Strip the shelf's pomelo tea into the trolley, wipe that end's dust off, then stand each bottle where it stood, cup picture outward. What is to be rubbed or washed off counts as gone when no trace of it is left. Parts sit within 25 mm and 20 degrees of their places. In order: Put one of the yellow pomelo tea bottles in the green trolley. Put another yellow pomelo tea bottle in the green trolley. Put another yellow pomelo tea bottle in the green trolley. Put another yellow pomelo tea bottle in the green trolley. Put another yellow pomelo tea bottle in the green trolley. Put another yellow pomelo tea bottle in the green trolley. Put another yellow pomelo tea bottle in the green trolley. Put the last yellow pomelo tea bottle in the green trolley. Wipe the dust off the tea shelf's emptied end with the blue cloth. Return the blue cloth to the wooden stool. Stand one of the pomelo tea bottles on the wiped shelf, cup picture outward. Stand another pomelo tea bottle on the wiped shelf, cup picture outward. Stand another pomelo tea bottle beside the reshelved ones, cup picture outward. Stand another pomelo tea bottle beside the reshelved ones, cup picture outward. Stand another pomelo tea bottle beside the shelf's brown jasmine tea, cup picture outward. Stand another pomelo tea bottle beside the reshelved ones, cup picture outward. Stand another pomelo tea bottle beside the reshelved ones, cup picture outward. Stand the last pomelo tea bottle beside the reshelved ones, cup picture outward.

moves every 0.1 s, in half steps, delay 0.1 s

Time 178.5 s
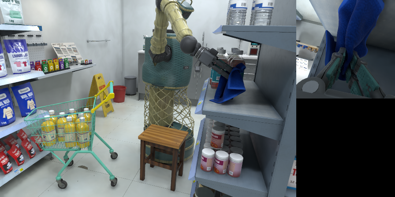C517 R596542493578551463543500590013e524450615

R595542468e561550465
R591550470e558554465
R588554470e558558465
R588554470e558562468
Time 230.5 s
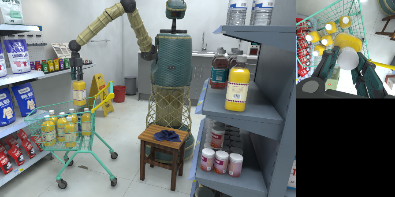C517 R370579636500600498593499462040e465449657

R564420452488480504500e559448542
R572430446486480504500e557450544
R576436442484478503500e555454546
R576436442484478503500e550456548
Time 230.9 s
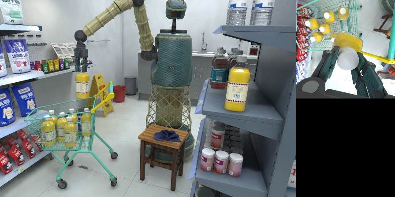C517 R385561624497599487597500477040e482435667

R576436444482478503500e544460551
R576436444482478501500e553470538
R578438445482478501500e559480526
R580440443482478501500e549478532
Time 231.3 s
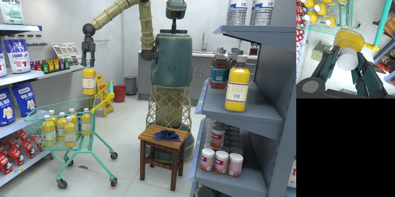C517 R399550613498597476600500492040e490430674

R580440445480478501500e535474543
R582442447480478499500e522472551
R582444447480478497500e512474552
R584446445478478497500e504476550
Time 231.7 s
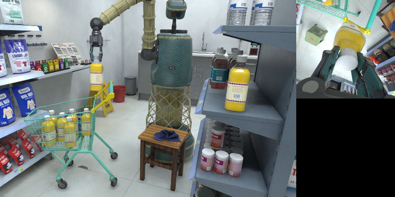C517 R416539601503593463600500509040e499424682

R584448445478480495500e498476550
R586450447478480495500e491480546
R588452449478478493500e485482542
R590454447478478493500e479486539
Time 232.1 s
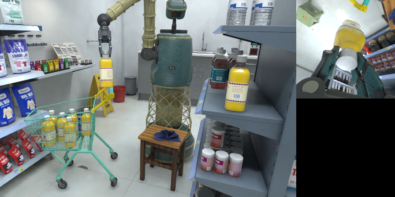C517 R437529587514585449596500526040e499419694

R592458449476480491500e469488537
R594464451474480489500e459490533
R594468451474480489500e445492528
R594472449474480487500e433498520
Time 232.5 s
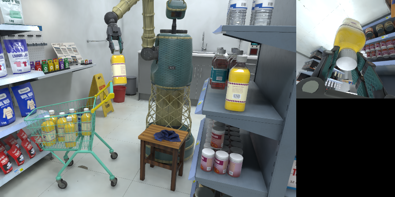C517 R457522575527575439591501541040e493417700

R594476447476478485500e426506506
R594480445477476483500e420514493
R592482443477476483500e419522479
R590484441477476483500e421528467
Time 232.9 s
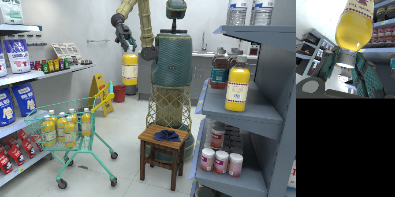C517 R475519565541563434584500553040e483418700

R590486439479476483500e425536454
R590490437481474481500e432542442
R588492437483474481500e442550430
R586492437483474479500e454554424
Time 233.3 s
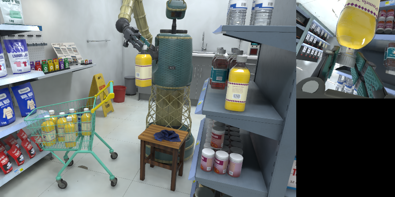C517 R495517551560547435573500568040e469425690

R584492437483474479500e465560417
R584494433483474479500e473566411
R584496433485474477500e481574407
R582498433487474478500
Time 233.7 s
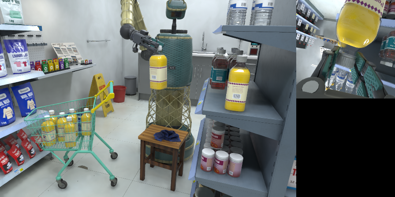C517 R514517537577531445558500581040e463437672

R580498433487474478500
R580498433487474478500
R576500440489478478500
R570500452493486480500
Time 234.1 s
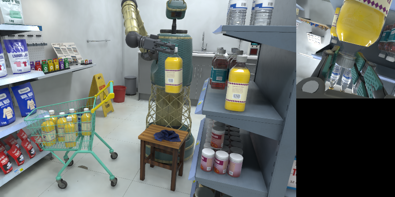C517 R535518520592512462538500593040e467459647

R559496466495492484500e514556450
R551492478494496486500
R535492485496500488500
R520494491
